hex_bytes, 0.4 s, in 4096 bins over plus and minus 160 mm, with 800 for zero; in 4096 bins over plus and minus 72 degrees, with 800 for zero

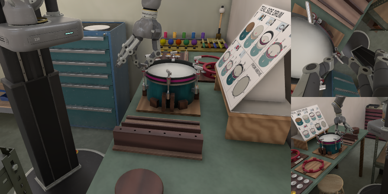R -14 288 839, -15 99 -4, -94 -15 -30, 8, tips 0 -16 176, 30 108 171, 0 16 180, -30 94 176. Base. Camera 468, -1 47 88, 100 2 0

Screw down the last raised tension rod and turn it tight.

8008008007FF7FE7F8FFF8007D981E800800800800824822800800800800800800
